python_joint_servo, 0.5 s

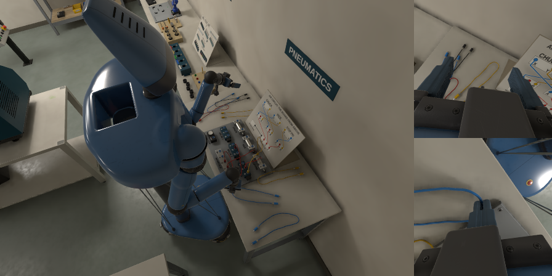R joints -8 -29 124 0 -96 128, 256 -191 835, 0 0 -100, -87 50 0, 3. L joints 20 5 140 0 -95 0, 503 371 1138, 72 26 -64, 34 -94 0, 94. Torso joints 736. Base. Camera 58 -660 2134, 12 56 -82, 94 -34 -10
right.servo_j([-0.142, -0.499, 2.168, -0.001, -1.672, 2.233])
right.gripper.move(0.003)
left.servo_j([0.351, 0.086, 2.447, 0.000, -1.657, 0.000])
left.gripper.move(0.094)
torso.move(0.736)
base.move(0.000, 0.000, 0.000)

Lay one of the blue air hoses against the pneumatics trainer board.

right.servo_j([-0.136, -0.494, 2.165, 0.001, -1.672, 2.227])
right.gripper.move(0.000)
left.servo_j([0.351, 0.086, 2.446, 0.000, -1.657, 0.000])
